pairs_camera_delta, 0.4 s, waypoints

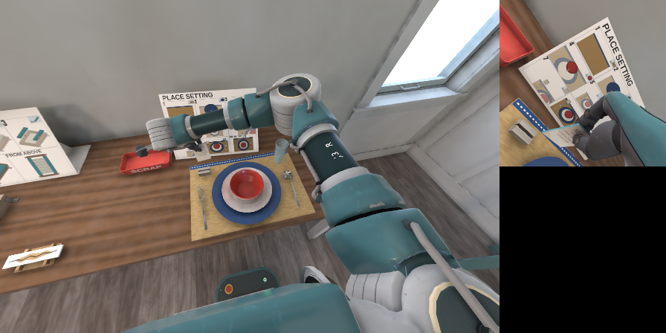R -196 -75 641, 32 42 85, -30 -80 51, 0, tips 16 37 124, 25 51 126, 6 52 124, -10 43 56, -22 41 51. Base. Camera 670, 0 -58 -82

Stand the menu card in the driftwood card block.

position x=+4 y=+0 z=-2 rotation rx=+0.1 ry=-0.2 rz=+0.1 thumb thumb_x=+2 thumb_y=+10 thumb_z=-3 index index_x=-2 index_y=-6 index_z=-3 middle middle_x=-1 middle_y=-4 middle_z=-2 ring ring_x=+0 ring_y=+0 ring_z=+0 little little_x=+1 little_y=-1 little_z=+1 | base forward=+5 left=+15 turn_left=+0.0
